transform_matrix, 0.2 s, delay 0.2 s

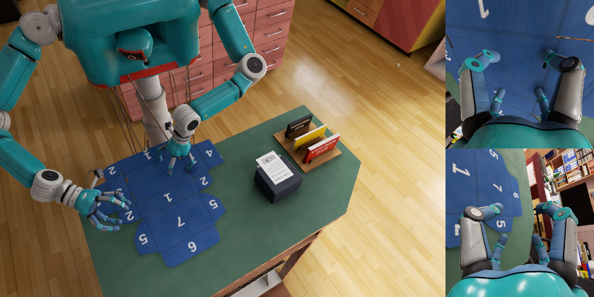R 573 -242 115, 59 71 -40, 81 -56 19, 70, tips 0 -42 123, 42 0 123, 0 41 123, -41 0 123. L 409 -35 26, 4 -33 -94, -79 57 -23, 88, tips 0 52 123, 48 0 123, 0 -49 123, -48 0 123. Base. Camera 1003 -132 918, -53 26 -81, 43 90 1
right matrix: 0.090 0.806 0.585 0.573 0.432 -0.561 0.706 -0.242 0.898 0.189 -0.398 0.115; gripper: 0.070; thumb: 0.000 -0.042 0.123; index: 0.042 0.000 0.123; middle: 0.000 0.041 0.123; ring: -0.041 0.000 0.123
left matrix: -0.618 -0.786 0.037 0.409 -0.750 0.574 -0.330 -0.035 0.238 -0.232 -0.943 0.026; gripper: 0.088; thumb: 0.000 0.052 0.123; index: 0.048 0.000 0.123; middle: 0.000 -0.049 0.123; ring: -0.048 0.000 0.123
base: 0.000 0.000 0.000

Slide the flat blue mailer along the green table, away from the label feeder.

right matrix: 0.091 0.806 0.585 0.575 0.432 -0.561 0.706 -0.242 0.897 0.189 -0.399 0.115; thumb: 0.000 -0.041 0.123
left matrix: -0.607 -0.793 0.054 0.414 -0.757 0.557 -0.341 -0.033 0.240 -0.248 -0.939 0.020; gripper: 0.074; thumb: 0.000 0.048 0.124; index: 0.049 0.000 0.123; ring: -0.055 0.000 0.122
